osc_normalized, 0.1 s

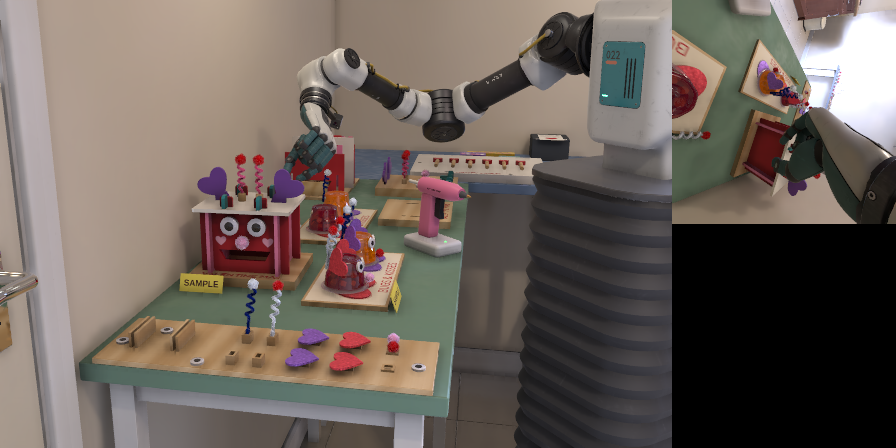R 514 -383 158, 72 4 -69, -26 94 -22, 12, tips 15 27 124, 15 66 126, 6 43 74, -10 40 66, -21 39 60. Base. Camera 1101 867 434, -46 -85 -27, -88 48 0

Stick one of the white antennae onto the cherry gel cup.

[-0.030, -0.088, -0.125, 0.032, 0.100, 0.036, 0.74, 0.000, 0.000, 0.000, 0.000, 0.000, 0.000, 0.000, 0.000, 0.000, 0.000, 0.000, 0.000, 0.000, 0.000, 0.000, 0.000, 0.000, 0.000]
